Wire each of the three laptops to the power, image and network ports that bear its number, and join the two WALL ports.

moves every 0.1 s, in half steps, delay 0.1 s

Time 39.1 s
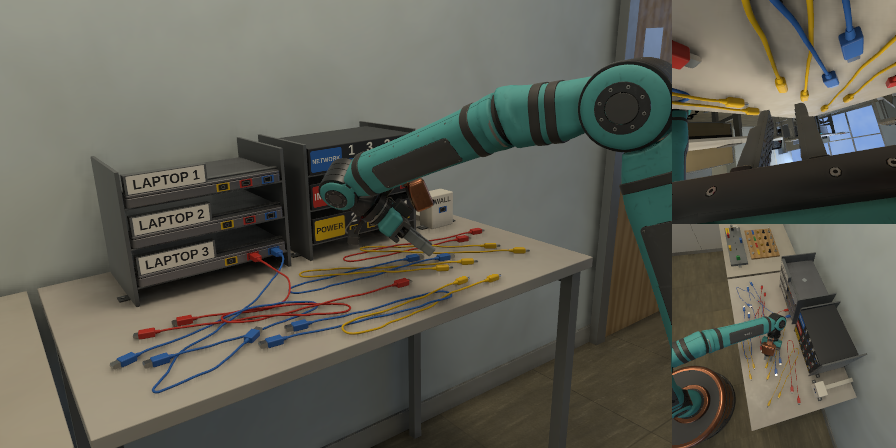C518 R544611538576565503496500600024

R530520501
R540534502500502498500
R540544500
R526544499
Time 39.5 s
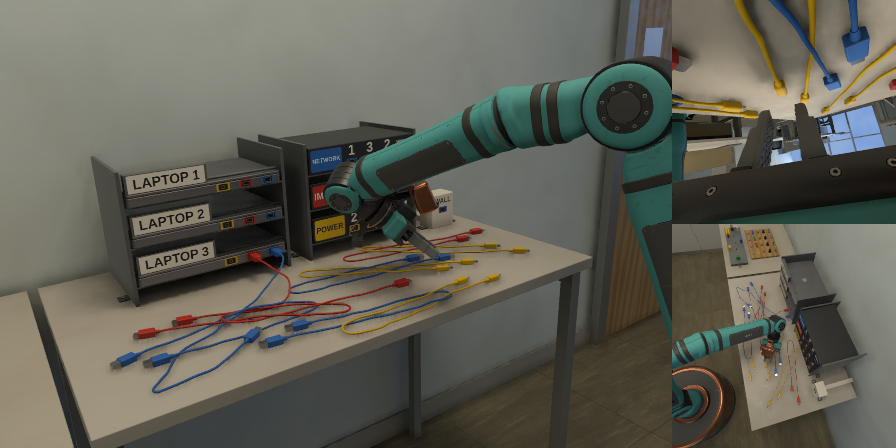C518 R547614538576565503496500600024

R516538499
R508524500
hold
R502502498500500502476
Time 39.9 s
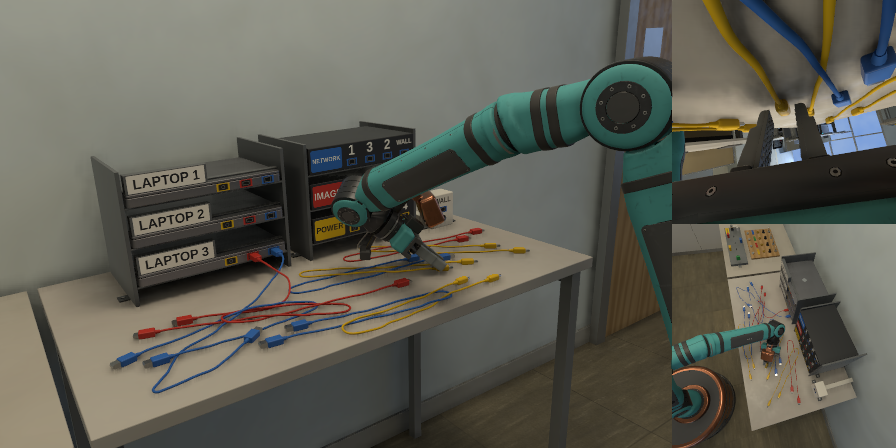C518 R550620538577564503496500600024

R502498498
hold
hold
R502492500
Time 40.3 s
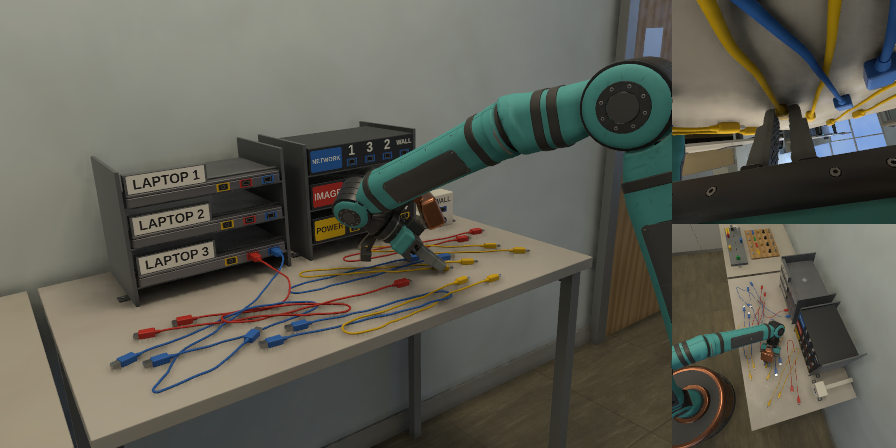C518 R550621538576565503496500600012

R502484500
R502468500
R502454500
R502448498
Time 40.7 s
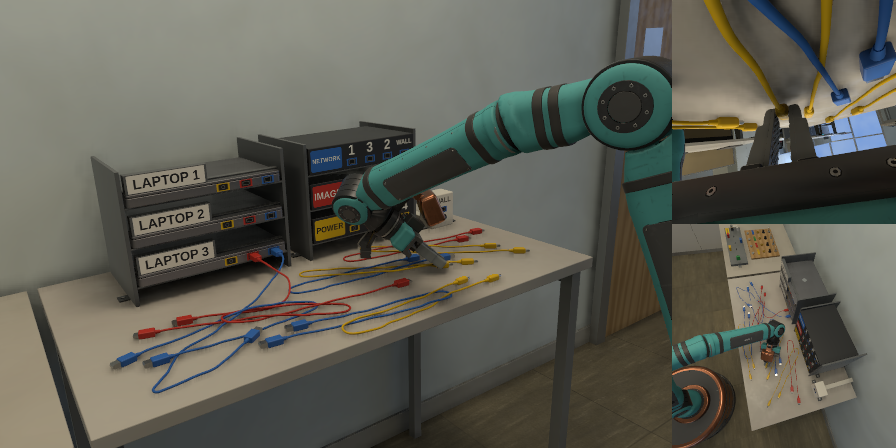C518 R550618538576565503496500600012

R502452498
R502464498
hold
hold
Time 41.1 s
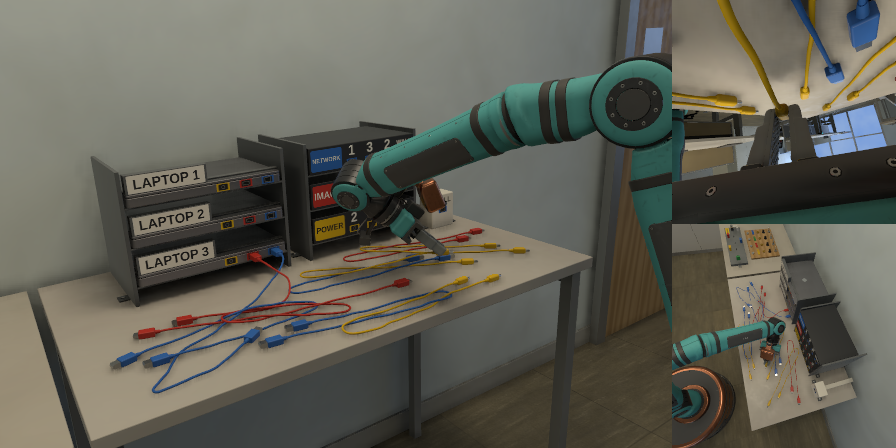C518 R550611538576565503496500600012

hold
hold
R500478500502496500500
R494458498502490500500
R470432495500472500500
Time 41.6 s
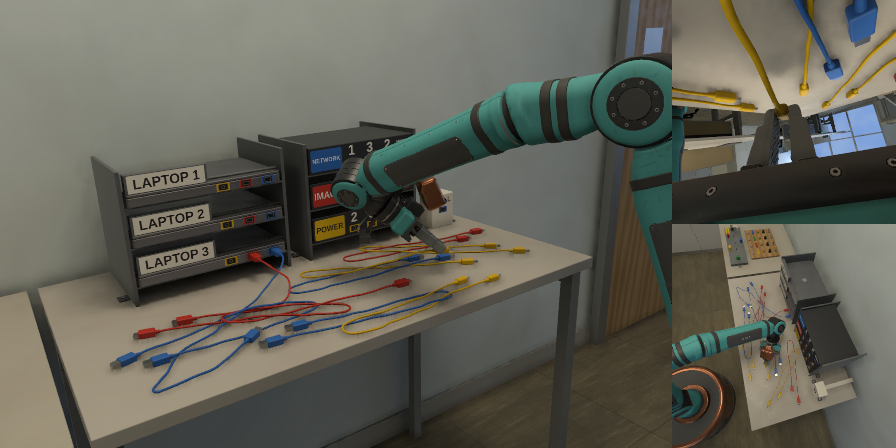C518 R550610538576564503496500600012

R444420491500452500500
R407424486500430500500
R381438481502418500500
R361456477502412500500
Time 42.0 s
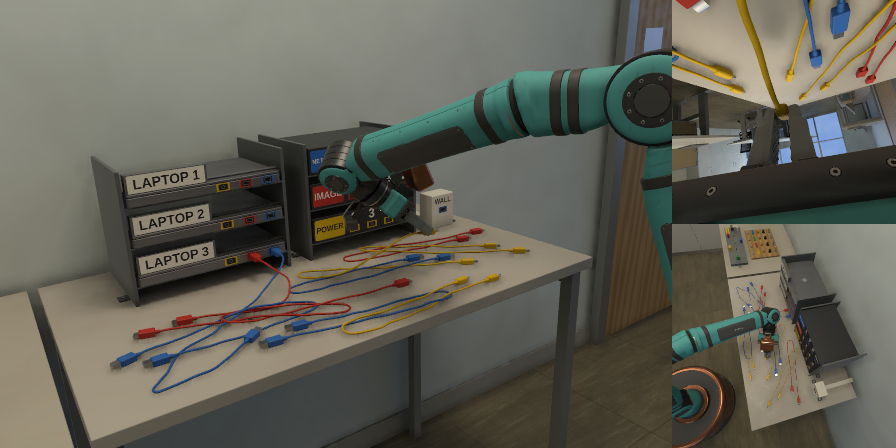C518 R540599537573565523470500595012

R351472475502410501500
R344486474500410500500
R339496472500410500500
R336504470500410500500
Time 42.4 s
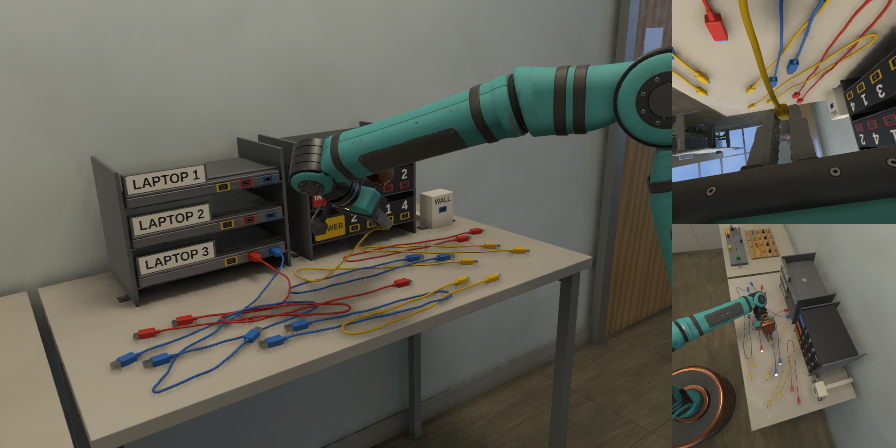C518 R517594533554564555429500570012

R333510470500410503500
R332516469499410503500
R332520469499410503500
R332524472501410502500
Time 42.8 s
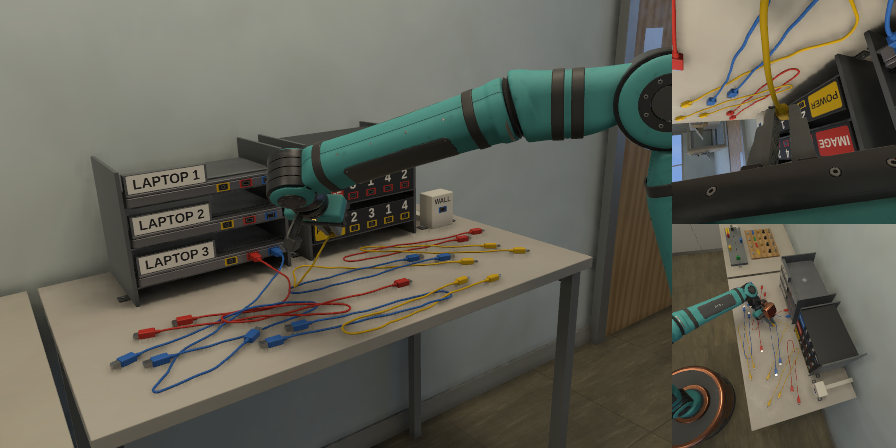C518 R490596529522564573404501529012

R334528473500412502500
R337532479500412504500
R344536484500416504500
R366538494499424504500
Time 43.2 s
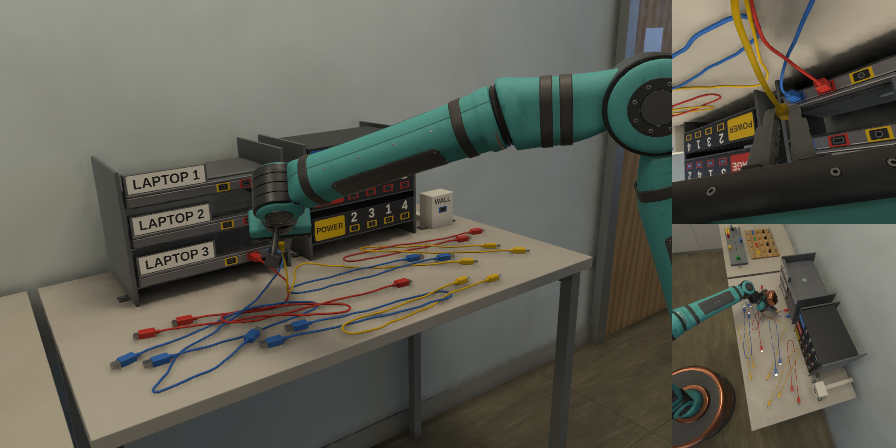C518 R463600525486564575402501481012

R392536503500436502500
R425532513499454502500
R449526518499472502500
R473516515499486502500
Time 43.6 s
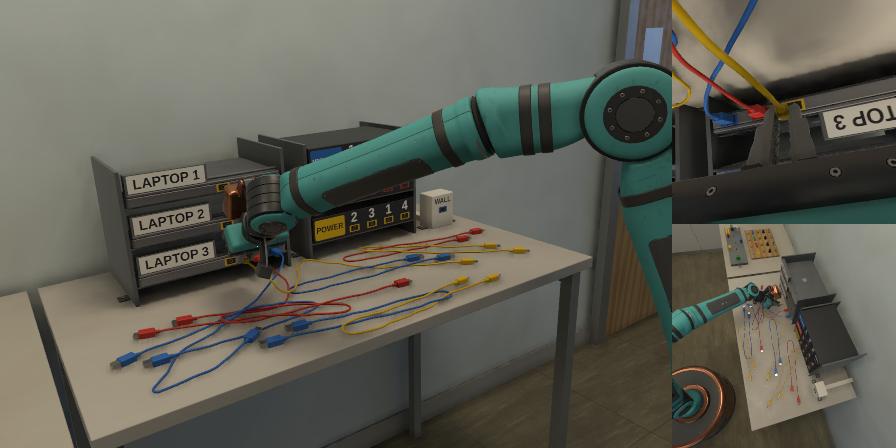C518 R446607525462564566414501450012

hold
hold
hold
R500506504498500499500
R496512509497500498500
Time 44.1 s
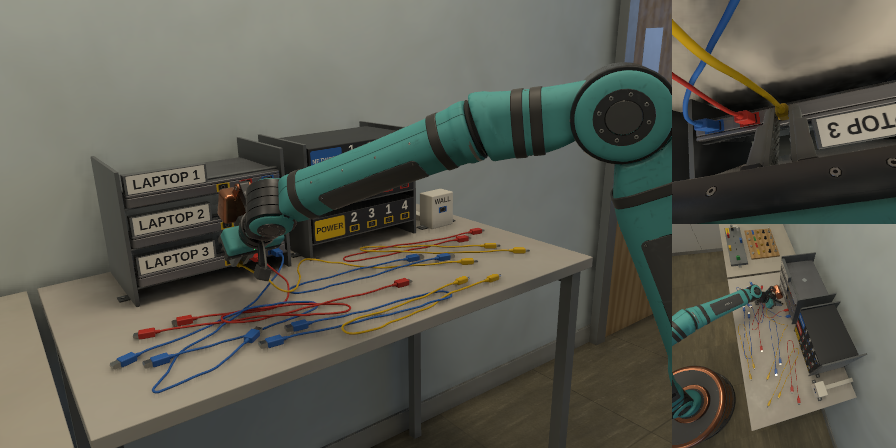C518 R443608527459564565416500446012

R493512515
R492506516
R492498516
R492496516
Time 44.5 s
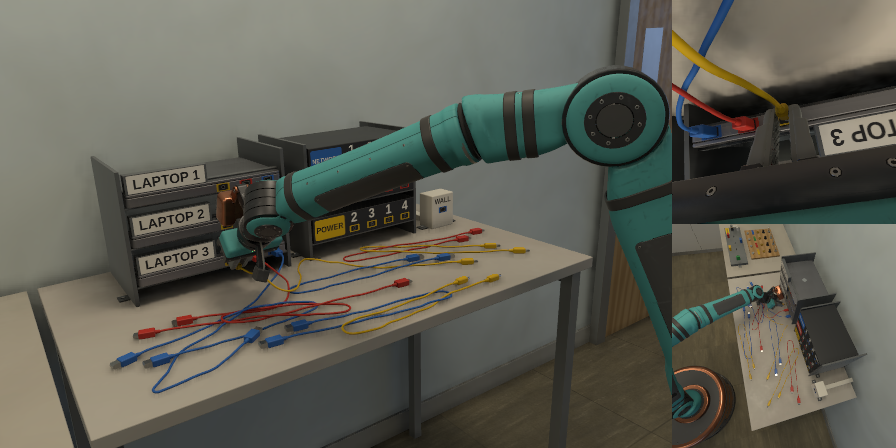C518 R442610529460566564416500446012

R492496516
R491496518
R489496521
R487498525
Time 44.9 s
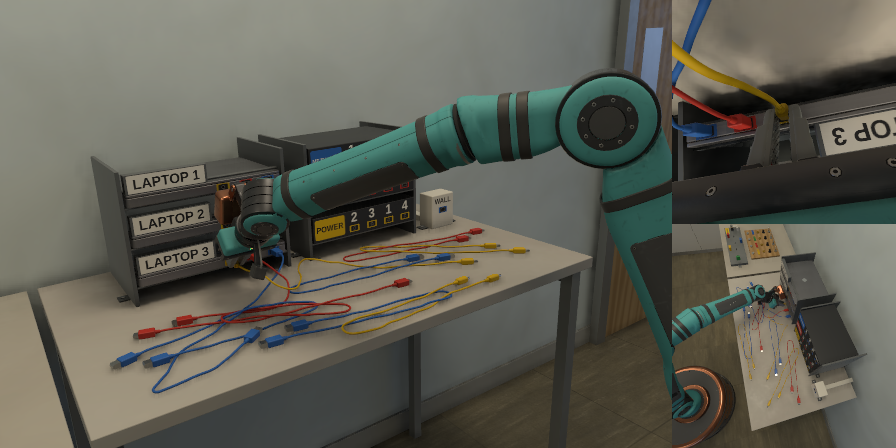C518 R441610531460566563416500446012

R488498523
R492498516
R496498510
R499498502502500504500
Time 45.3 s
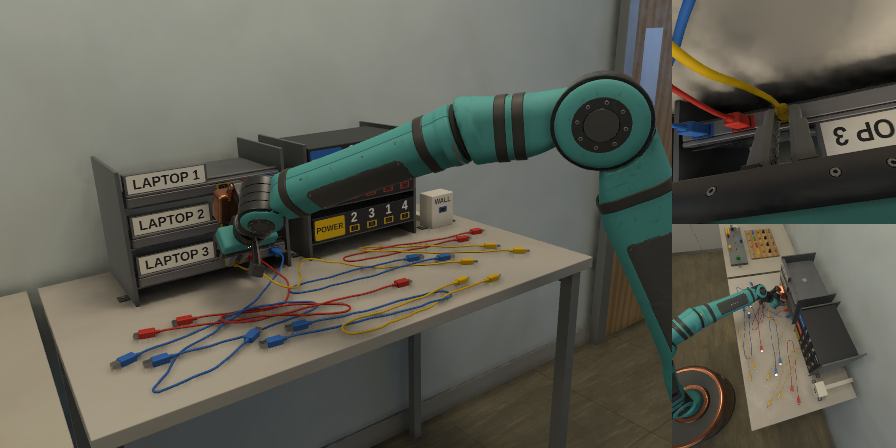C518 R440610532460567563416501446012

R501498498
R504498498
R504498498
hold
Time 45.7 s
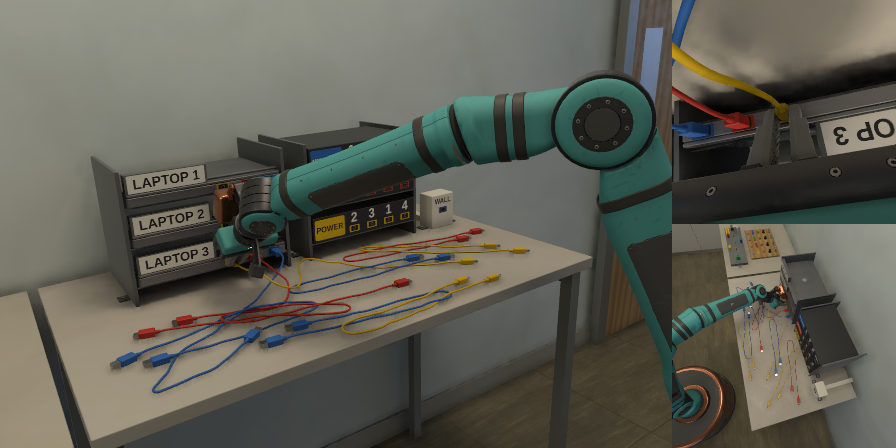C518 R440610532460566563416500446012

hold
R503498499500500500512
hold
hold
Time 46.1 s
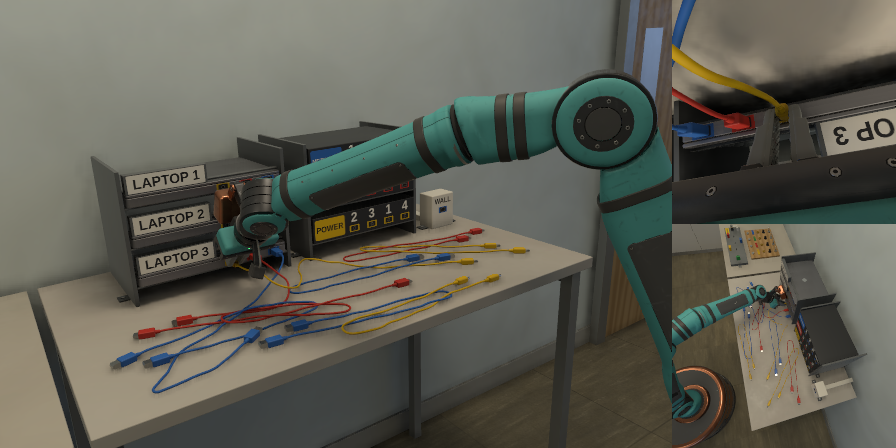C518 R440610532459566563416500446015

hold
R509488494
R517474485500502500500
R538454474500512500504
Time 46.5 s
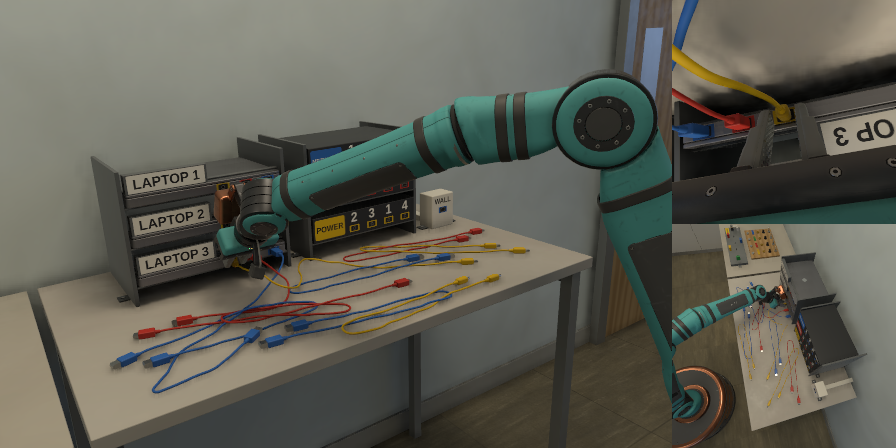C518 R440610532459566563416500446024

R567434467500528500500
R601424474500548500500
R631428488500566500500
R651442509500578500500
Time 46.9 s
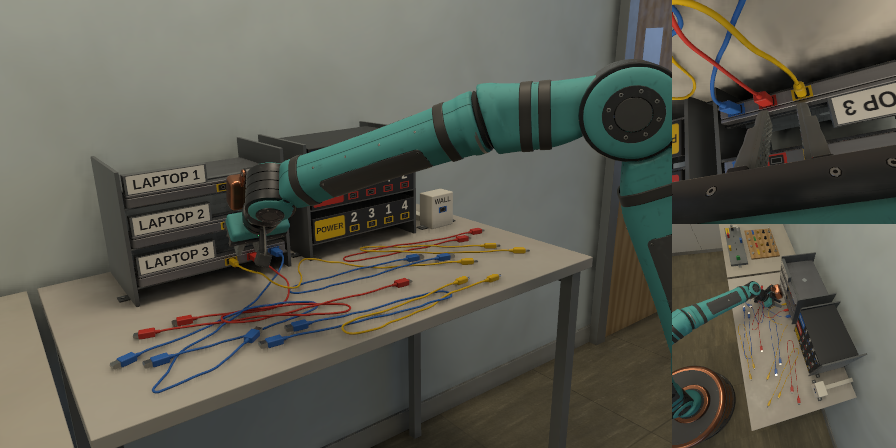C518 R451601527470566569408500460028

R660462529500584500500
R664476543501588498500
R664490552500588498500
R663500556500590498500
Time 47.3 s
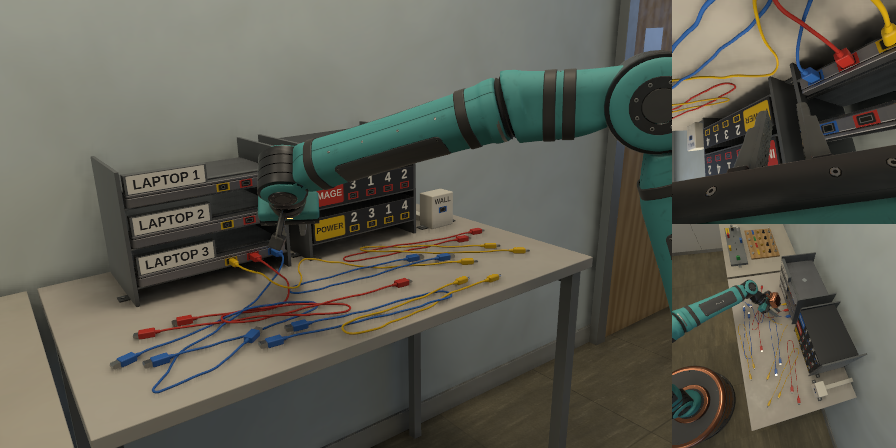C518 R476595532502566575400499504028

R660508557500588498500
R658516560500588498500
R655524560499588498500
R649532559499588498500
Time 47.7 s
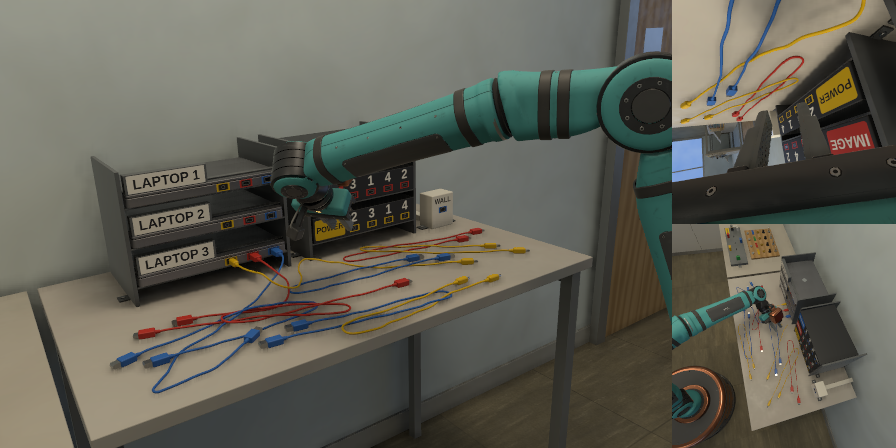C518 R500596541536566565413499549028

R641540557501586497500
R626546549500580497500
R606552540500570497500
R578552529500554500500
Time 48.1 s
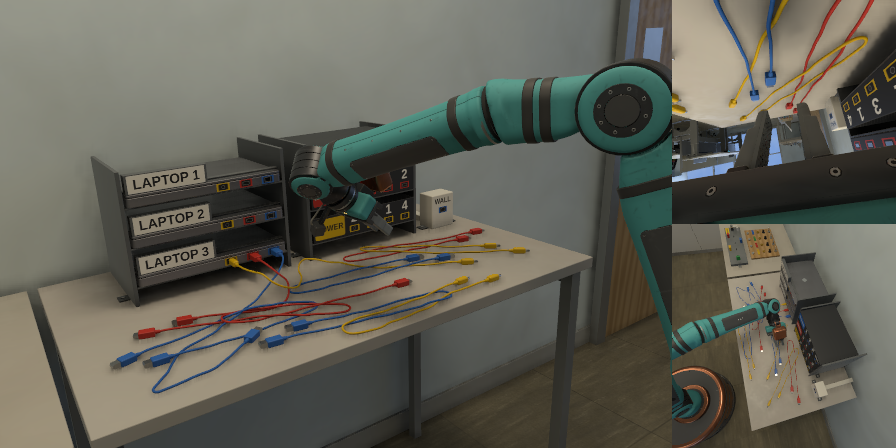C518 R522603550562566543443499582028

R552546518500534500500
R531534509500518500500
R514518502
R506506501500504500500
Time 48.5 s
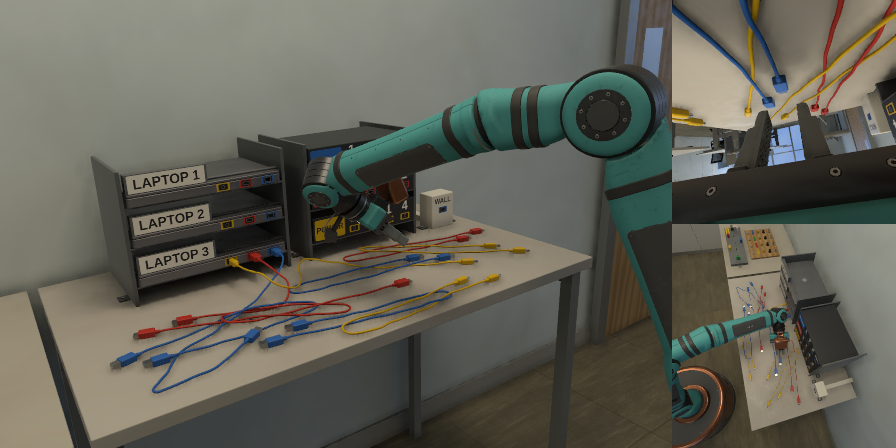C518 R530610553569566530461500592028

hold
hold
hold
R519512506502502496500
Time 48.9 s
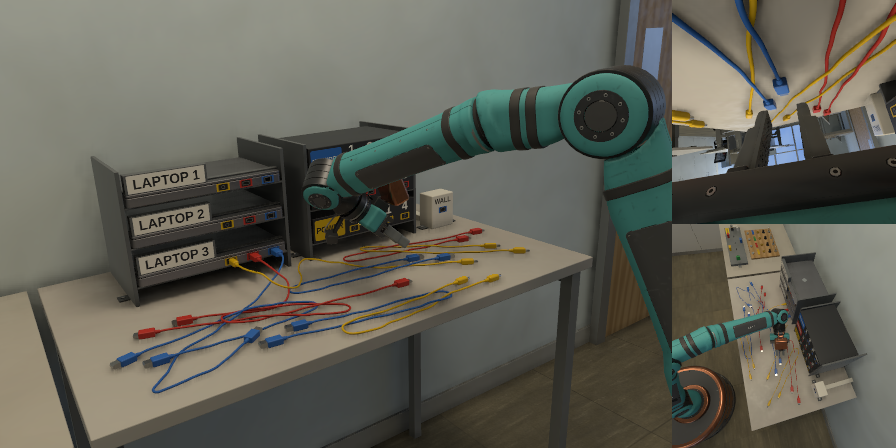C518 R531611553569566529462500592028

R534528512502502494500
R540542514
R532546511
R519538506
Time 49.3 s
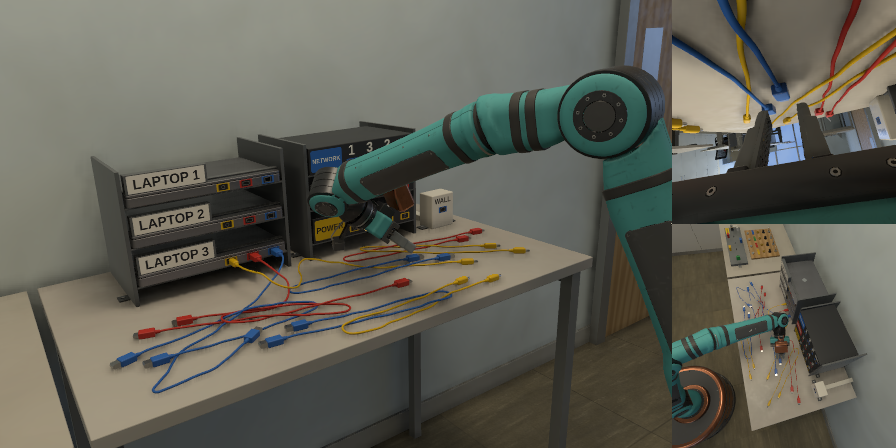C518 R535616555571564529463500593028

R512530503
R506518500
R504508500500500500472
hold
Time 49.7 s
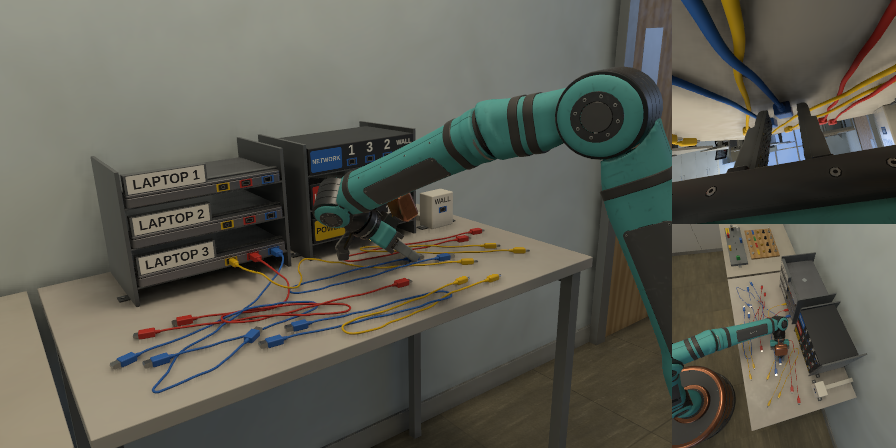C518 R536621555571564529463500593027

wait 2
R502496501
R502488501
R502476501
R503460499
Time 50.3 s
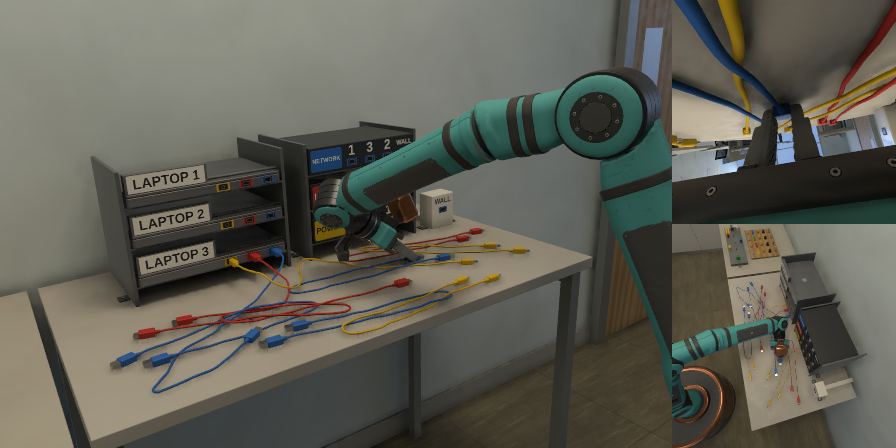C518 R536621556571564529463500593016

R503448499
R503448499
R503456499
R503472499
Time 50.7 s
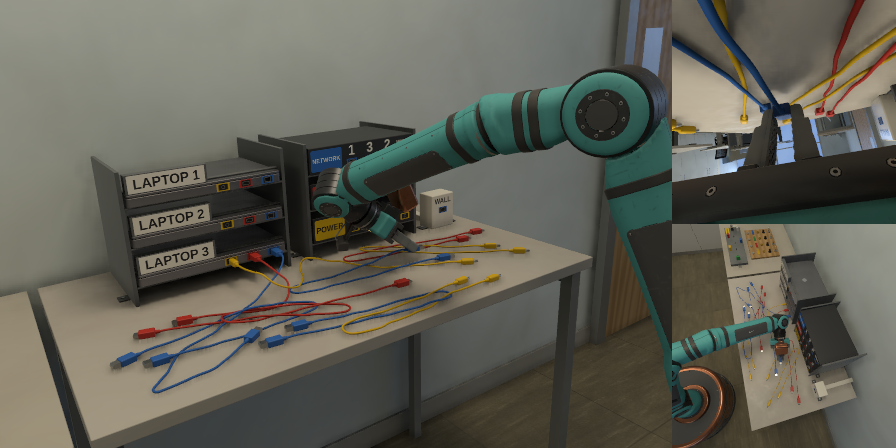C518 R536614556571564529463500593016

hold
hold
hold
hold
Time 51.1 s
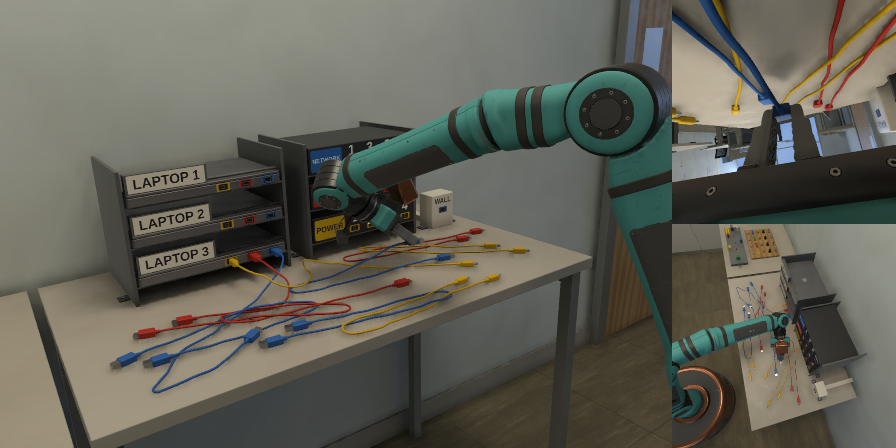C518 R537611556571564529463500593016

hold
hold
R506484502500496500500
R510470508500486500500
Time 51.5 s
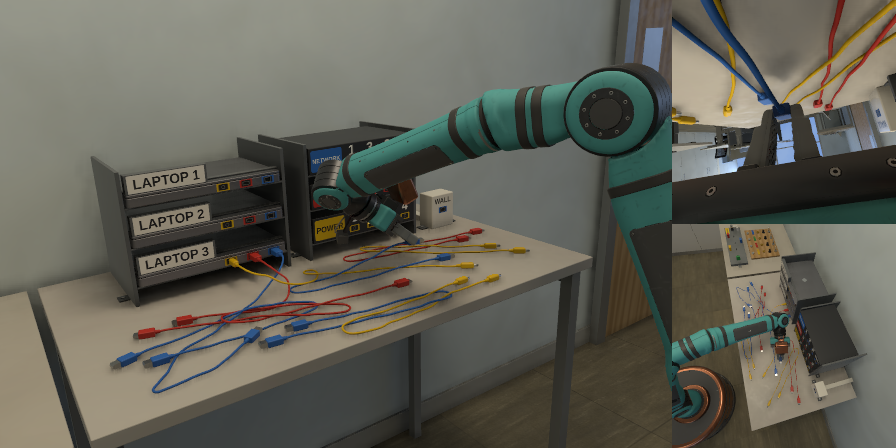C518 R537611556571564529463500593016

R524454525500466500500
R539450541500446500500
R557454561500428500500
R571462573502416501500
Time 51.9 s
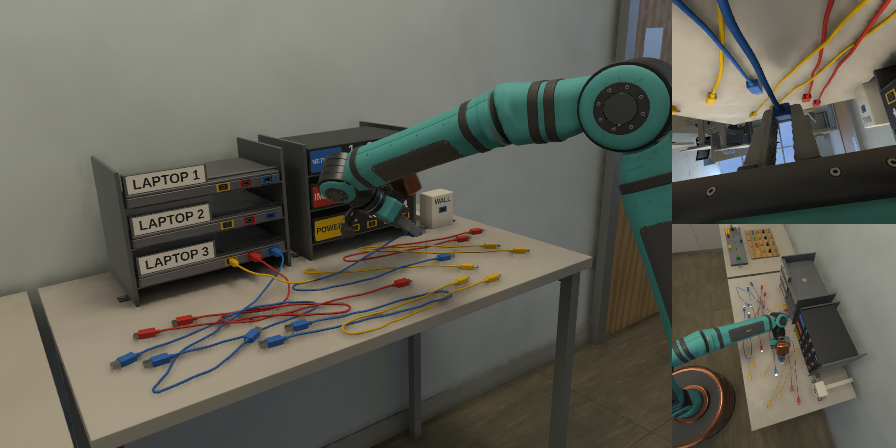C518 R539606559567564538450500587016

R577472582502408501500
R579480585501406501500
R579488585501406502500
R576494584501408502500
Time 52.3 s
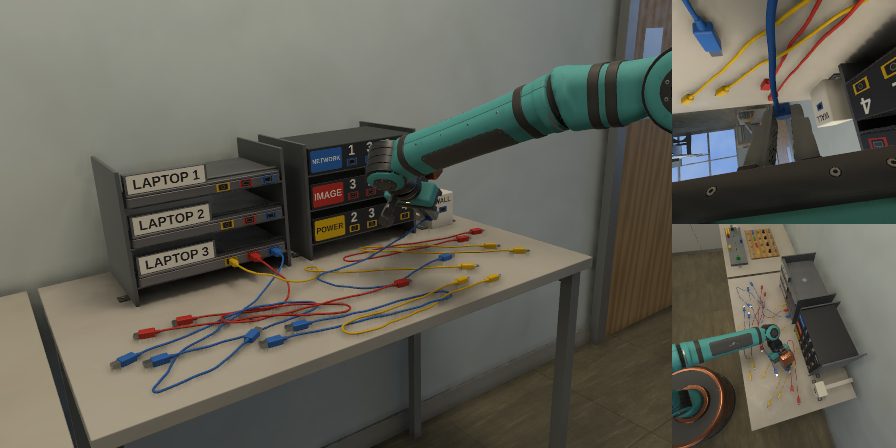C518 R550601571542564564416501555016

R573500582499410503500
R566504577499414503500
R557504568500426502500
R545504558502438502500
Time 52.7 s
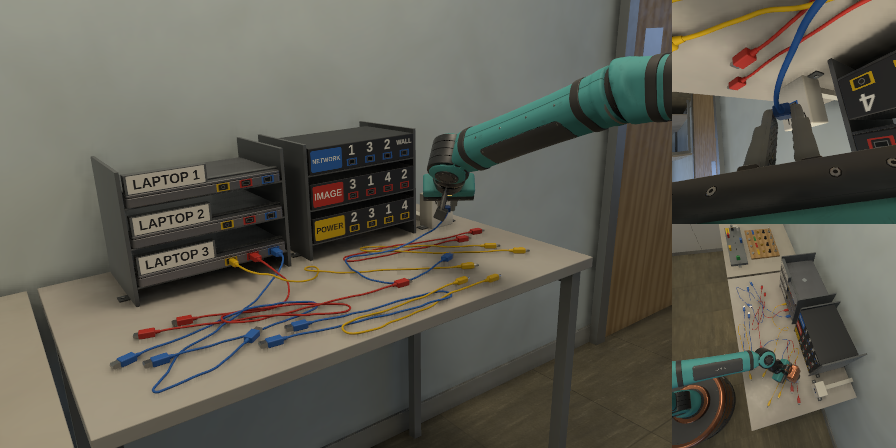C518 R562601585507566575400500509016

R537506549502448500500
R528506543502456500500
R524506539502462500500
R518506535502466500500
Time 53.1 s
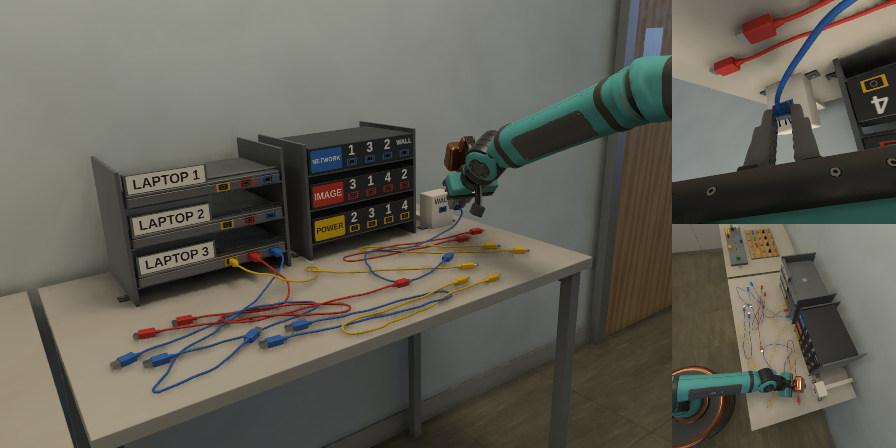C518 R568603593482565574403500477016

R515510534502468501500
R510512533502470501500
R506514533500470500500
R499514532500472500500
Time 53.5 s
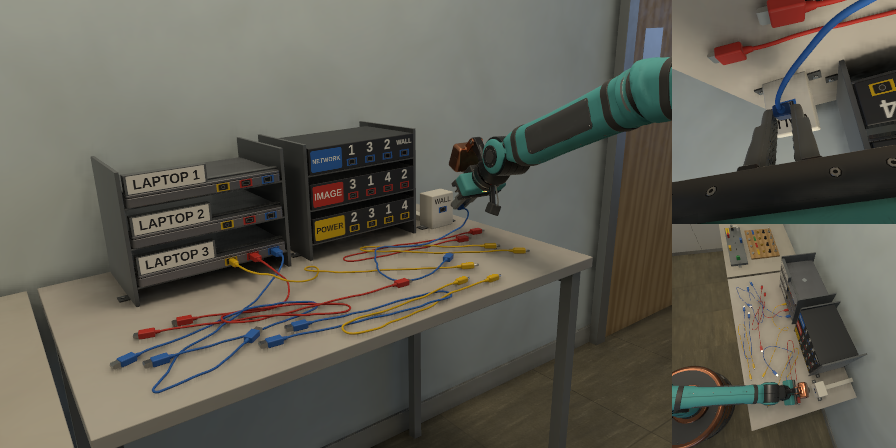C518 R571605599469565570408500460016

R496514531500478500500
R490514527502484501500
R493512519
hold
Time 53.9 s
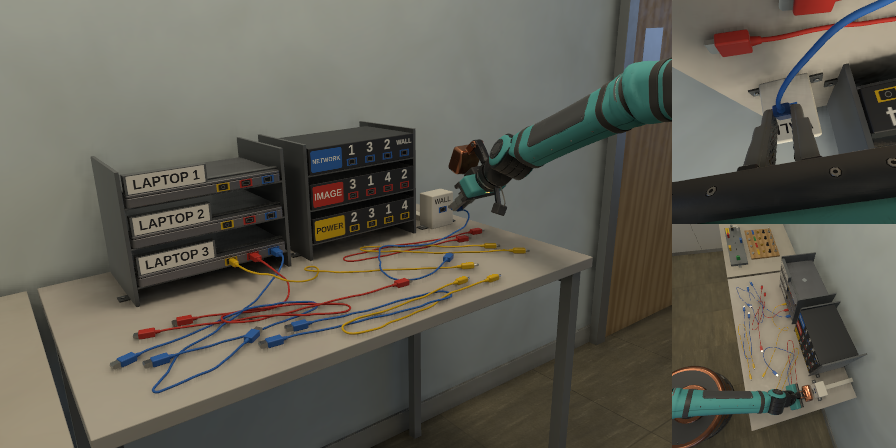C518 R571607604460565565415500448016

hold
hold
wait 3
R497498498
hold
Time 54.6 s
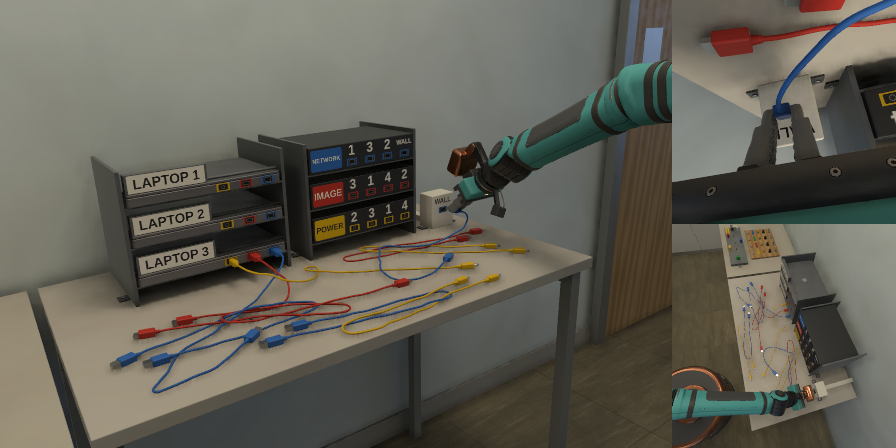C518 R570608606459565565415500447016

hold
hold
R499498497
R496504502
R496510507502500501500
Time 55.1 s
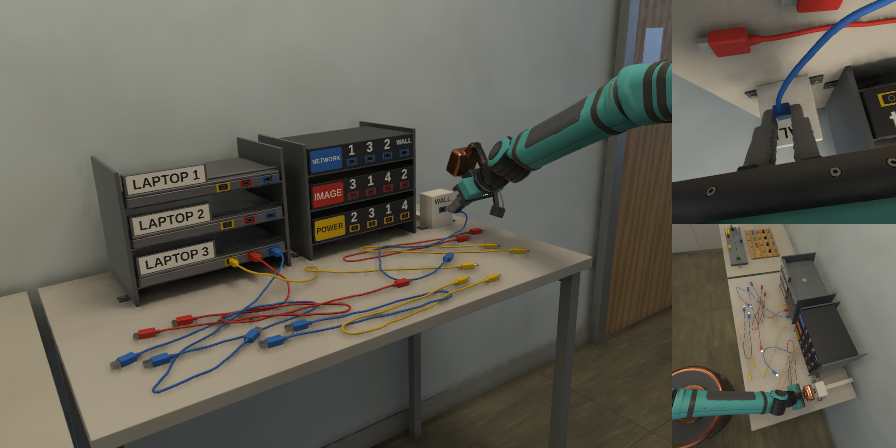C518 R569609606459565565415500447016

R493510512
R491506514
R489500514502500501500
R488498516
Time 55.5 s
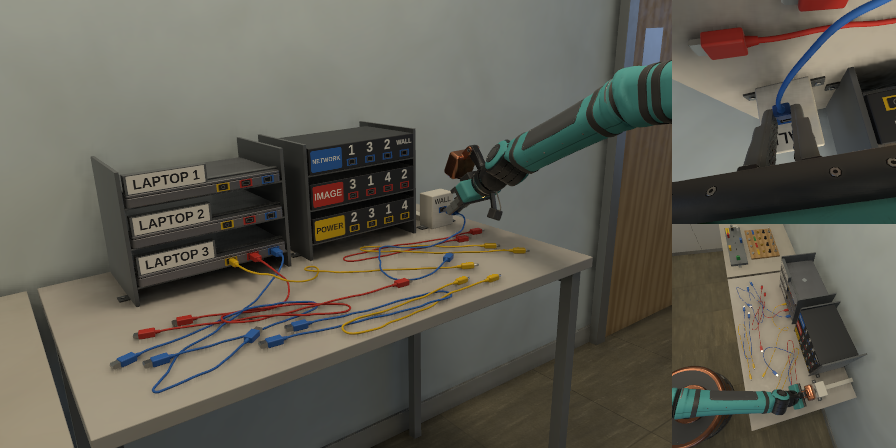C518 R568610608459564565415500447016

R487498520
R485498524
R484498525
R484498525
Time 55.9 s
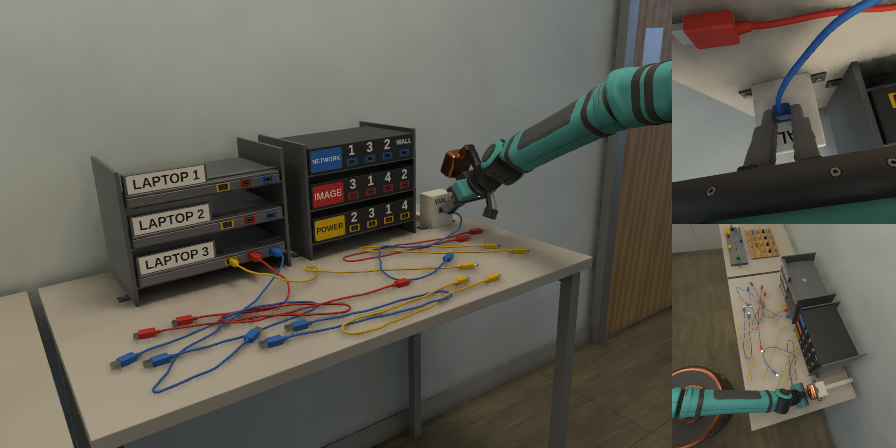C518 R566610611459564565415500447016

R486498522
R490498515
R495498508503500502500
R499498502
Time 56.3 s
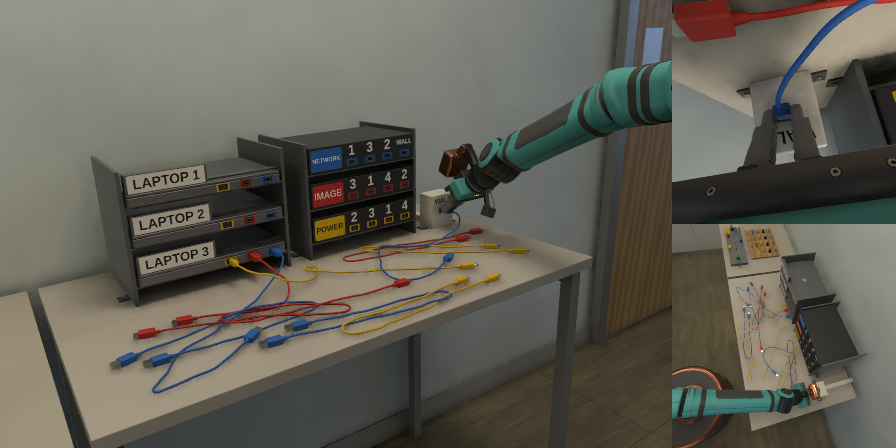C518 R566610612459565564416500446016

R499498497
R500498496
R500498496
hold
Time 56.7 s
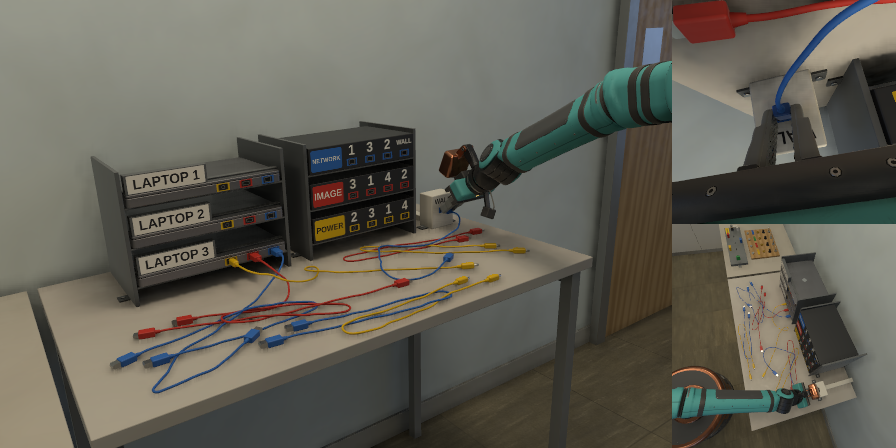C518 R566610612459564565415500447016

hold
R500498496500498500512
hold
hold
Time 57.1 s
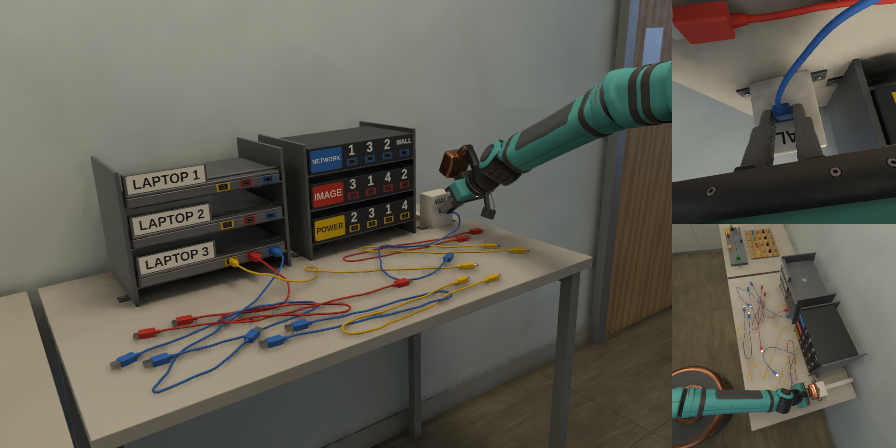C518 R566611612458563565416500446027

R501496498500500500500
R502494497
R508484488500502500500
R515470476500504500500
R523452460500512500500
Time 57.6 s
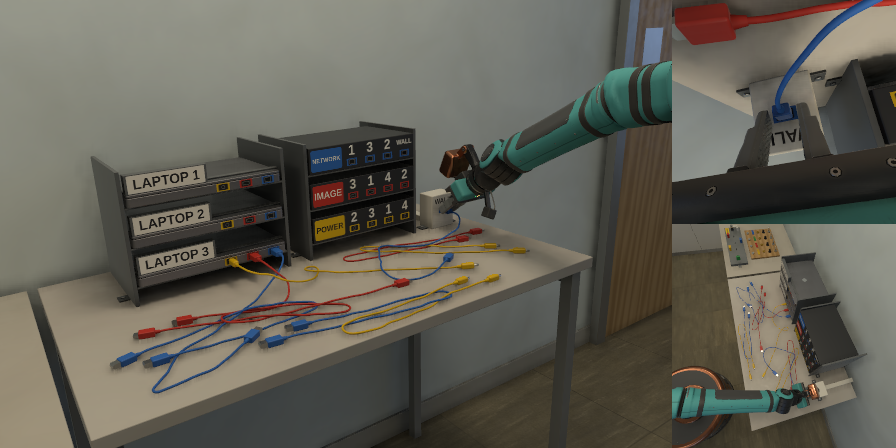C518 R566610611458563565416500446028

R529444450500522500506
R529444445500530500500
R526452446500536500500
R520460452500536500500
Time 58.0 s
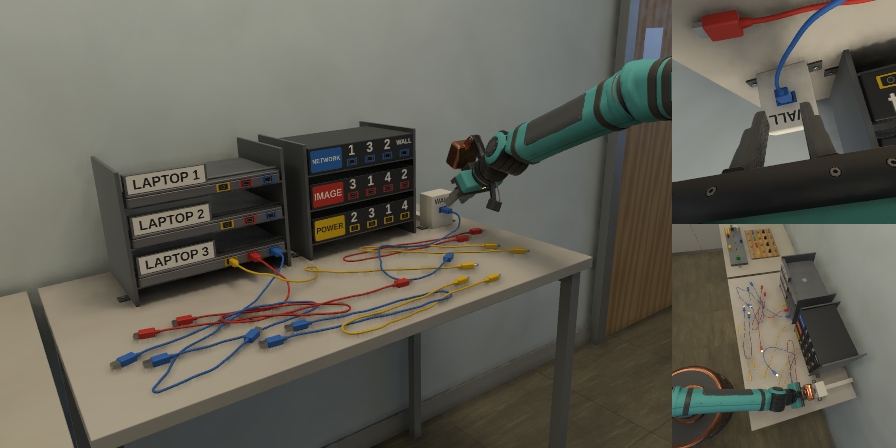C518 R570603604465564569411499454034

R518466455500538500500
R517474457498542499500
R515476456500544500500
R515480454501552498500
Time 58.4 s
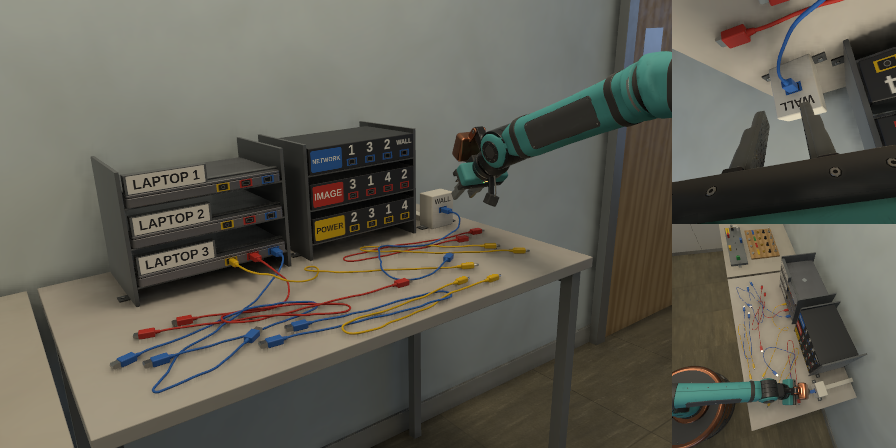C518 R573597597479564574404499473034

R515484450500558498500
R514490443500570500500
R512496437500582500500
R510504432500592500500
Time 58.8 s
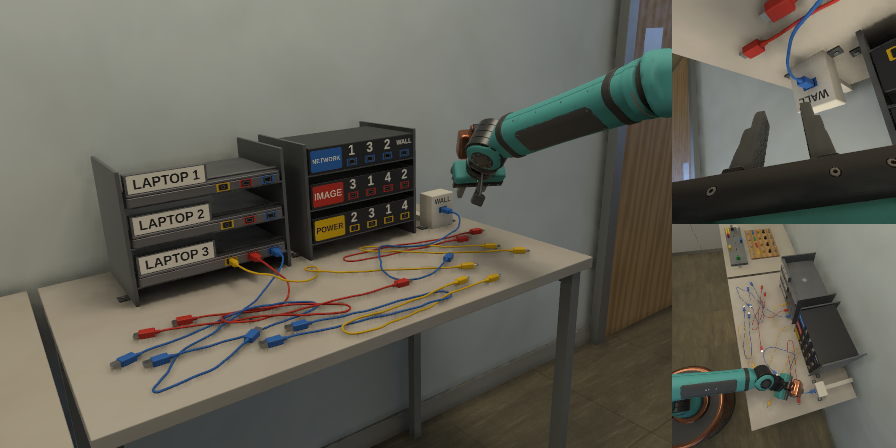C518 R575595589502564576400500503034

R508514428500600498500
R507526428499602498500
R507540430499602498500
R508550437499596498500
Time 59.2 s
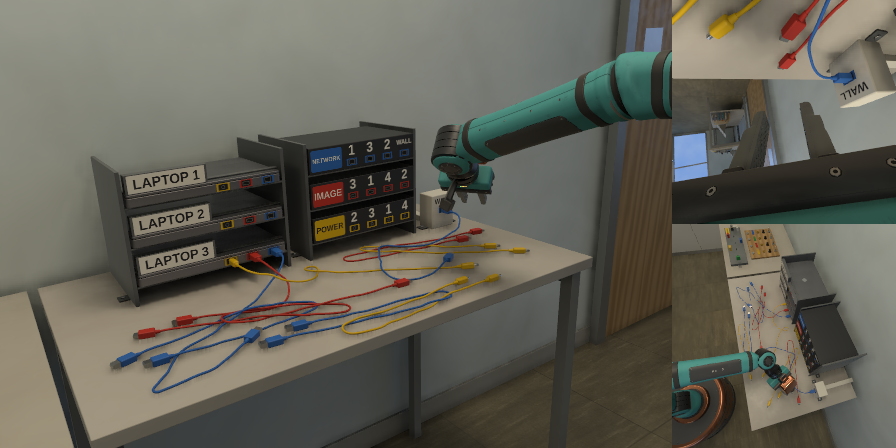C518 R577597579539564566415499552034

R510558448497584500500
R510558463497568500500
R511554476497546500500
R510542487497528501500
